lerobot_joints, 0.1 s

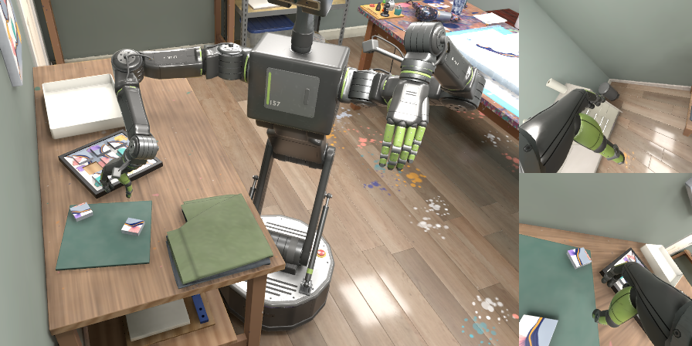R joints 93 62 -113 102 -117 97 -41, 433 -437 868, 0 1 -100, -12 -99 -1, 54, tips 15 12 124, 24 81 125, 6 81 125, -10 40 66, -22 39 59. L joints 129 50 -84 82 90 -98 32, 498 298 1294, 0 0 -100, -100 0 0, 96, tips 15 12 123, 21 -106 124, 4 -106 125, -13 -107 122, -28 -104 102. Torso joints 407. Base. Camera 1339 241 1871, -74 -19 -65, -30 95 6
{"right_j1.pos": 93.2, "right_j2.pos": 62.3, "right_j3.pos": -113.0, "right_j4.pos": 101.6, "right_j5.pos": -117.4, "right_j6.pos": 97.4, "right_j7.pos": -40.8, "right_grip.pos": 56, "right_thumb_x.pos": 14.8, "right_thumb_y.pos": 12.4, "right_thumb_z.pos": 124.4, "right_index_x.pos": 23.9, "right_index_y.pos": 80.7, "right_index_z.pos": 125.4, "right_middle_x.pos": 6.3, "right_middle_y.pos": 81.0, "right_middle_z.pos": 125.1, "right_ring_x.pos": -10.3, "right_ring_y.pos": 40.5, "right_ring_z.pos": 66.1, "right_little_x.pos": -21.7, "right_little_y.pos": 39.0, "right_little_z.pos": 59.4, "left_j1.pos": 129.1, "left_j2.pos": 49.9, "left_j3.pos": -84.3, "left_j4.pos": 81.5, "left_j5.pos": 90.3, "left_j6.pos": -97.5, "left_j7.pos": 31.8, "left_grip.pos": 100, "left_thumb_x.pos": 15.1, "left_thumb_y.pos": 12.0, "left_thumb_z.pos": 123.1, "left_index_x.pos": 21.1, "left_index_y.pos": -105.6, "left_index_z.pos": 124.2, "left_middle_x.pos": 4.0, "left_middle_y.pos": -106.2, "left_middle_z.pos": 125.3, "left_ring_x.pos": -12.5, "left_ring_y.pos": -106.9, "left_ring_z.pos": 121.5, "left_little_x.pos": -28.1, "left_little_y.pos": -104.4, "left_little_z.pos": 102.2, "t1.pos": 406.6, "forward.pos": 0.0, "left.pos": 0.0, "turn_left.pos": 0.0}

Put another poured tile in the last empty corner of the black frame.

{"right_j1.pos": 93.0, "right_j2.pos": 54.0, "right_j3.pos": -113.0, "right_j4.pos": 96.4, "right_j5.pos": -116.2, "right_j6.pos": 95.6, "right_j7.pos": -42.3, "right_grip.pos": 56, "right_thumb_x.pos": 14.6, "right_thumb_y.pos": 12.4, "right_thumb_z.pos": 124.4, "right_index_x.pos": 23.9, "right_index_y.pos": 81.5, "right_index_z.pos": 125.4, "right_middle_x.pos": 6.3, "right_middle_y.pos": 80.8, "right_middle_z.pos": 125.1, "right_ring_x.pos": -10.4, "right_ring_y.pos": 40.5, "right_ring_z.pos": 66.2, "right_little_x.pos": -21.4, "right_little_y.pos": 39.1, "right_little_z.pos": 59.5, "left_j1.pos": 129.2, "left_j2.pos": 49.9, "left_j3.pos": -84.2, "left_j4.pos": 81.6, "left_j5.pos": 90.3, "left_j6.pos": -97.6, "left_j7.pos": 31.8, "left_grip.pos": 100, "left_thumb_x.pos": 15.1, "left_thumb_y.pos": 12.0, "left_thumb_z.pos": 123.1, "left_index_x.pos": 21.1, "left_index_y.pos": -105.6, "left_index_z.pos": 124.2, "left_middle_x.pos": 4.0, "left_middle_y.pos": -106.2, "left_middle_z.pos": 125.3, "left_ring_x.pos": -12.5, "left_ring_y.pos": -106.9, "left_ring_z.pos": 121.5, "left_little_x.pos": -28.1, "left_little_y.pos": -104.4, "left_little_z.pos": 102.2, "t1.pos": 406.5, "forward.pos": -0.3, "left.pos": 0.0, "turn_left.pos": 0.0}
